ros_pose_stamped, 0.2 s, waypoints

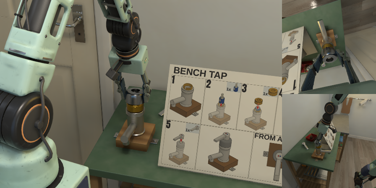R 549 2 172, 30 4 -95, -13 99 0, 58. Base. Camera -501 -497 918, 77 35 -54, 40 -91 -2
pose: {position: {x: 0.5493, y: 0.0018, z: 0.1716}, orientation: {x: -0.064, y: 0.986, z: 0.012, w: 0.154}}
gripper: {position: 0.0576}
base: {forward: 0.0000, left: 0.0000, turn_left: 0.000}

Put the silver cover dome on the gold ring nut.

pose: {position: {x: 0.5462, y: 0.0012, z: 0.1706}, orientation: {x: -0.064, y: 0.985, z: 0.011, w: 0.158}}
gripper: {position: 0.0479}
base: {forward: -0.0001, left: 0.0001, turn_left: 0.000}
